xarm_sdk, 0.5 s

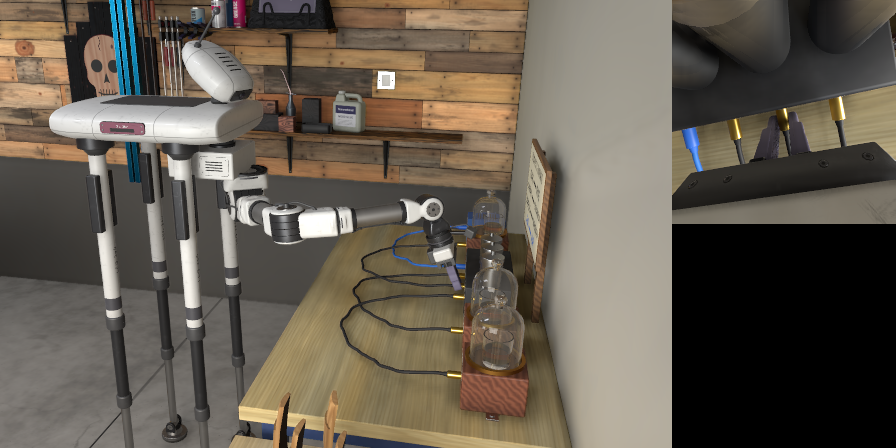R 884 -171 45, 38 1 -92, 1 -100 -1, 14. Base. Camera 881 -1732 728, -19 93 -32, 98 21 1
arm.set_servo_cartesian([883.7, -171.0, 44.8, -179.4, -22.6, 0.1])
arm.set_gripper_position(111)
base.move(0.0, 0.0, 0.0)

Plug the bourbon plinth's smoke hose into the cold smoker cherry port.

arm.set_servo_cartesian([876.8, -171.5, 61.7, -179.4, -22.6, 0.0])
arm.set_gripper_position(215)
base.move(0.1, 0.0, 0.0)
